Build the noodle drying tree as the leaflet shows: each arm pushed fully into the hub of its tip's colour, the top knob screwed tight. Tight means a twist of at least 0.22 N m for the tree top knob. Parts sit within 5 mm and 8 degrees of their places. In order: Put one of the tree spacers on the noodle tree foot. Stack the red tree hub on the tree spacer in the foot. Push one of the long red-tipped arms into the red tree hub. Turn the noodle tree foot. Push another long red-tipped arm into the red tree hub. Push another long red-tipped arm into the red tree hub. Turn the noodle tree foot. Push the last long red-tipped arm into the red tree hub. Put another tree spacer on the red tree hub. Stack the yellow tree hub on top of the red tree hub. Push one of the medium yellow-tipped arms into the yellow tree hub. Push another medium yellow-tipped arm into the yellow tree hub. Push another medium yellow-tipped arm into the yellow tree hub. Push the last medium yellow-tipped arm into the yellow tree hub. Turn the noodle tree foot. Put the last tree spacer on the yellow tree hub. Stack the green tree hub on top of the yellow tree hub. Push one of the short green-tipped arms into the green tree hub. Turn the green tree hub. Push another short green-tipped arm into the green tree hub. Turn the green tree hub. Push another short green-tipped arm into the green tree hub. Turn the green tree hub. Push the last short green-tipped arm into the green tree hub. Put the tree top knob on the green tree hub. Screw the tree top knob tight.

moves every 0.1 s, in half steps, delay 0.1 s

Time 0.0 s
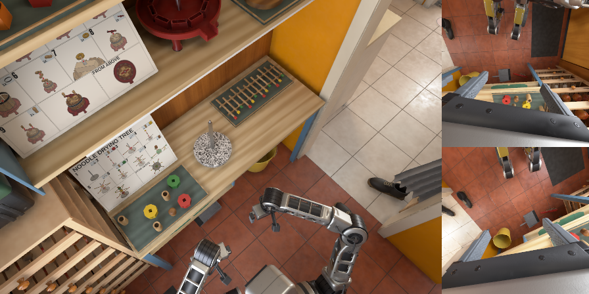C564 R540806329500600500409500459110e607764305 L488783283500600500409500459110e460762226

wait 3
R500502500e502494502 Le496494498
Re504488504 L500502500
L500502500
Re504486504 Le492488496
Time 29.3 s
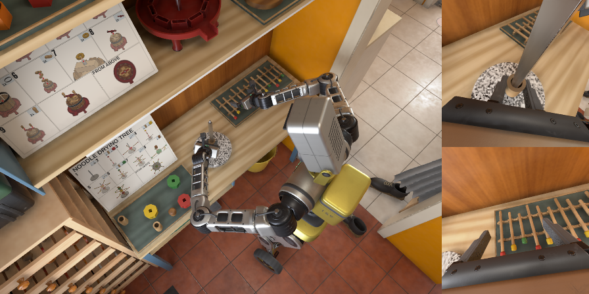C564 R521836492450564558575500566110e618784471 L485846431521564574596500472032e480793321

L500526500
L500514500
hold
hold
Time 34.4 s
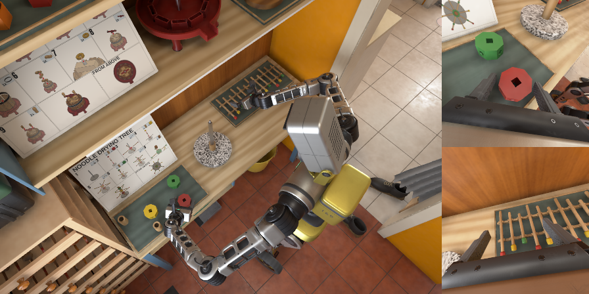C564 R521836492450564558575500566110e618784471 L452860361514565575598500481077e489788276

hold
L500500500500500500460
L500500500500500500460
L500500500500500500460
L500500500500500500490
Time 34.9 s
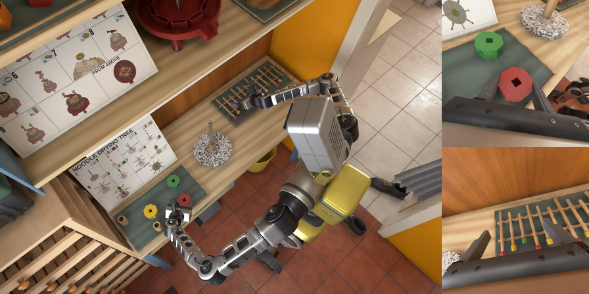C564 R521836492449564558575500566110e618784471 L452860361514565575598500481059e489788276

L500500500500500500490
L500500500500500500490
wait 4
L500488500
L500472500
L504450506
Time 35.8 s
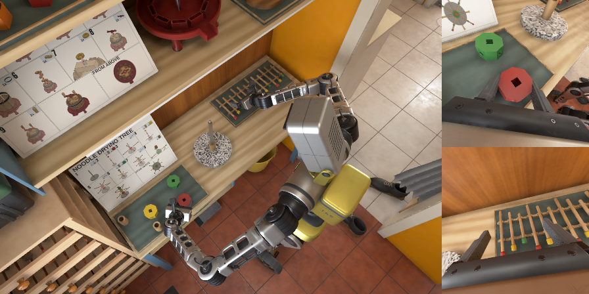C564 R521836492450564558575500566110e618784471 L452857361514565575598500481059e489787275

L511430512
L517412525502498500500
L526400537502496500500
L534396548500496500500
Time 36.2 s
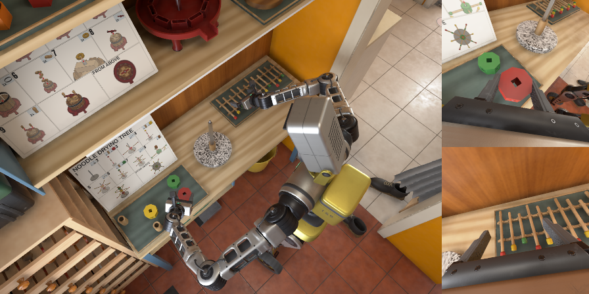C564 R521836492450564558575500566110e618784471 L455842365513564575598500483059e489781271

L541396556500496500500
L545398560500494498500
L547398562500494498500
L547400564502494500500
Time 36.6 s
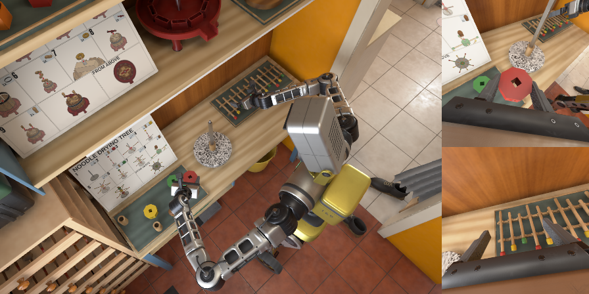C564 R521836492450564558575500566110e618784471 L464819377510565575599500487059e488774270

L547402566502494500500
L549406568500494498500
L551410570500494498500e467486560
L549420568500494498500
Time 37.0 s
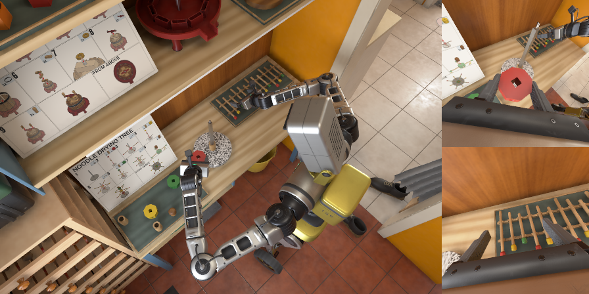C564 R521836492450564558575500566110e618784471 L476796394506565576600500491059e481771281

L545432560500494500500
L532454545
L519474527502498500500
L511486514
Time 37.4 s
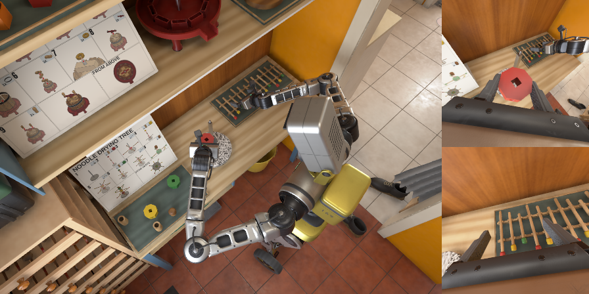C564 R521836492450564558575500566110e618784471 L483785404504565576600501494059e477769293

L504492506
L502496502
hold
hold
hold
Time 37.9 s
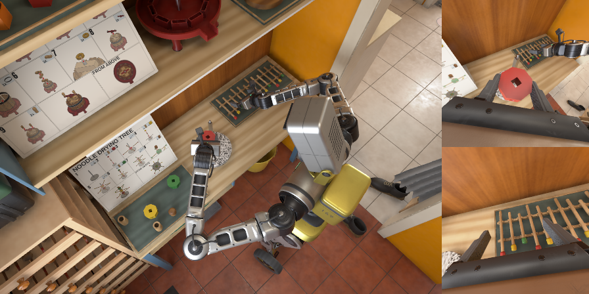C564 R521836492449564558575500566110e618784471 L484784405504564576600501495059e476768294

hold
L501500516
L501502532
L503502554
L503502570498498500500
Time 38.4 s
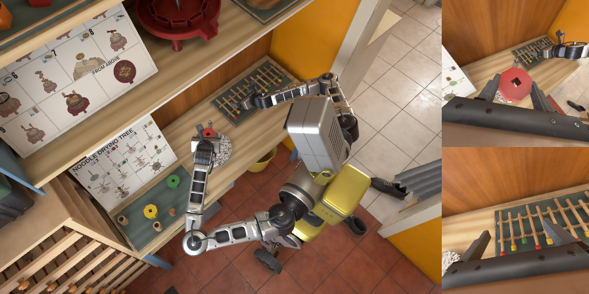C564 R521836492450564558575500566110e618784471 L484784410504564576600500495059e475769297

L506502576
L505500574
L503500560502500500500
L502500544
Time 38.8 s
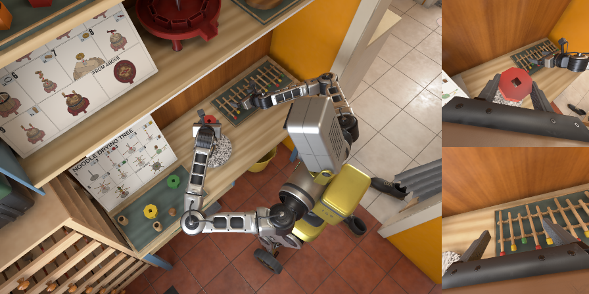C564 R521836492450564558575500566110e618784471 L485784427504565576600500495059e474769317

L501500526
L501502514
L500506506
L500512500
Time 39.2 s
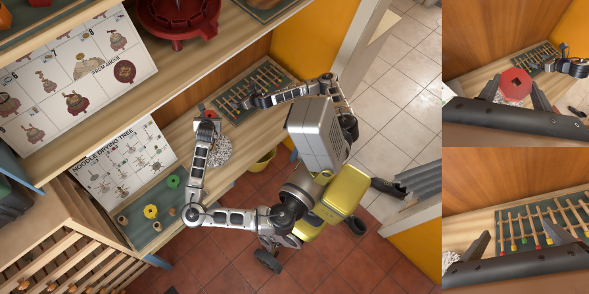C564 R521836492450564558575500566110e618784471 L485785431504565576600500495059e474769320

L500518498
L500522498
L500522500
L500520500e500502496
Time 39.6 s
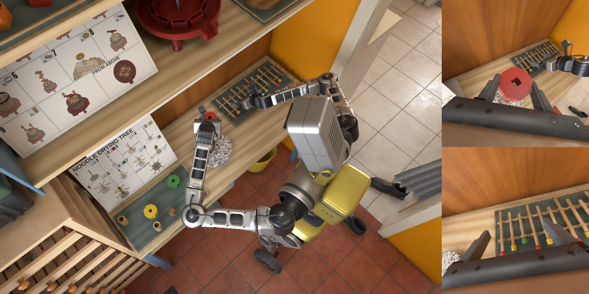C564 R521836492449564558575500566110e618784471 L485789431504565576600500495059e474771320

L500516500
L500510500
hold
hold
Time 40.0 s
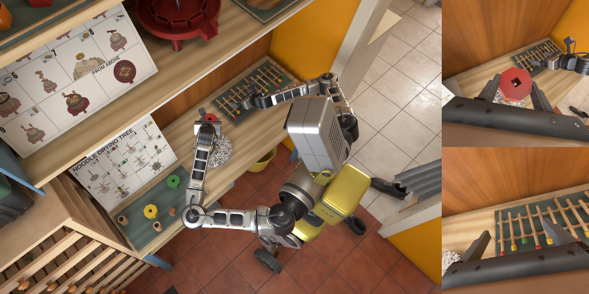C564 R521836492450564558575500566110e618784471 L485792431504565576600500495059e474772319

L500500500
hold
L500502500
L500512500
L500526500
L500544500
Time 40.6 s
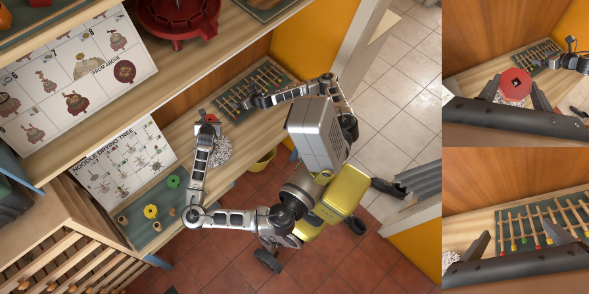C564 R521836492450564558575500566110e618784471 L485795431504565576600500495059e474773319

L500560500
L500576500
L498576500
L500576498
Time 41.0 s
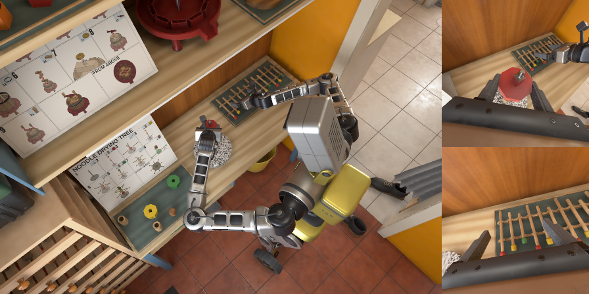C564 R521836492450564558575500566110e618784471 L485808431504565576600500495059e475779318

L500578500
L500578500
L500576500
L500574500e510526502
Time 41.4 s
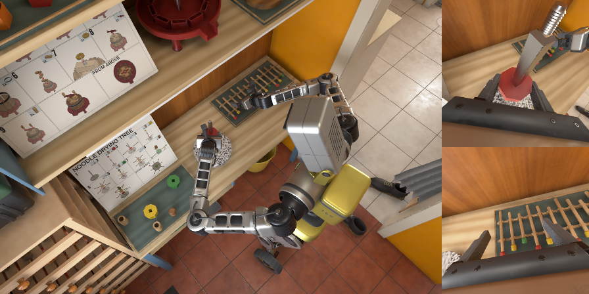C564 R521836492450564558575500566110e618784471 L485825431504565576600500495059e477787317

L500572498
L500558498
L500546500
L500528500
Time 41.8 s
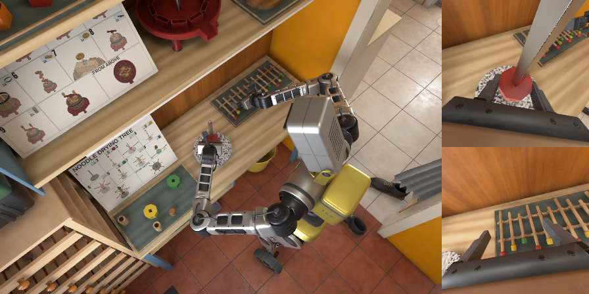C564 R521836492450564558575500566110e618784471 L485839431504565576600500495059e480792317

L500514500
L500506500
hold
hold
L500500500
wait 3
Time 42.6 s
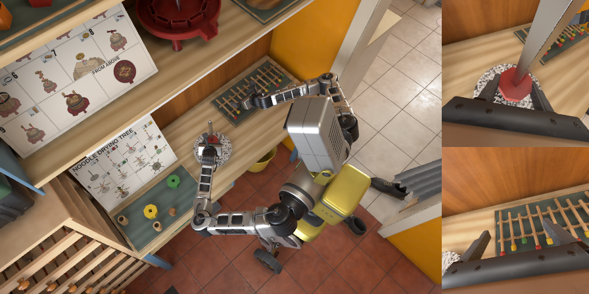C564 R521836492450564558575500566110e618784471 L485842431504565576600500495059e481794318

R490508490 L500500500500500500518
R477518479 L500500498
R462530468 L499498488
R454536460500502500460 L497492476
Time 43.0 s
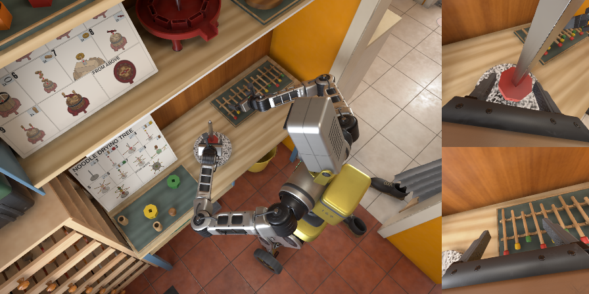C564 R517839489449564558575500566110e615786471 L485842431504565576600500495077e481794318

R460530464500500500460 L496478460498504500500
R473522473500500500460 L498462448498510500464
R485512485500500500460 L502442454494522504500
R492506492500500500468 L504424466490534506500
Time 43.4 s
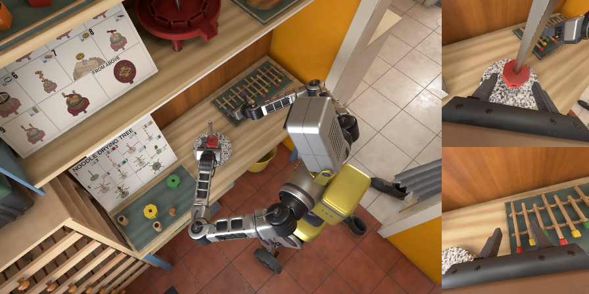C564 R510845482450564558576500565044e606791468 L484836421507566575599501490057e479790310

L507404484488548507500
L510390498484560507500
R500500500 L510382504484566509500
L510382504484566511500
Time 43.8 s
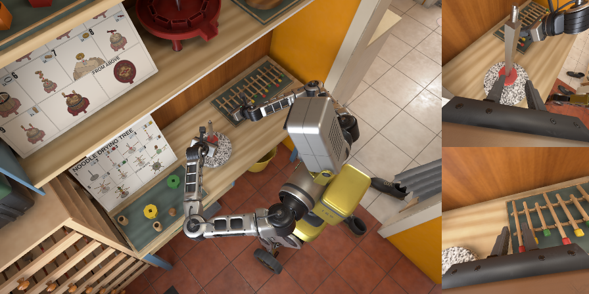C564 R509845481450564558576500565026e604792467 L486814418529574561589503454041e475779311

L510388504484566511500
L508398502485566513500
L506422502485564517500
L502448504487562521500
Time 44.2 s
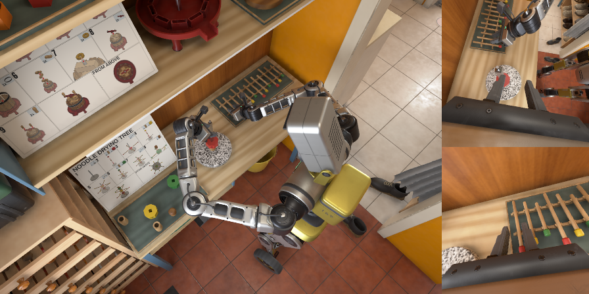C564 R509845481450564558576500565026e604792467 L487789418546584529550502414041e476762334

L500476504491562526500
L498496506493560530500
L494504506495560530500
L494502508497560530500
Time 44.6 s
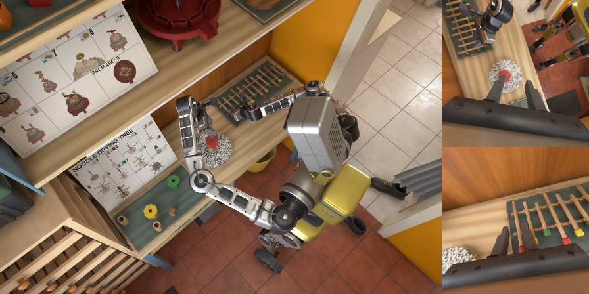C564 R509845481450564558576500565026e604792467 L487787419537593507512503401041e481755346

L492502510501560530500
L493502514503560530500
L493502518507560530500
L495502524511558526500
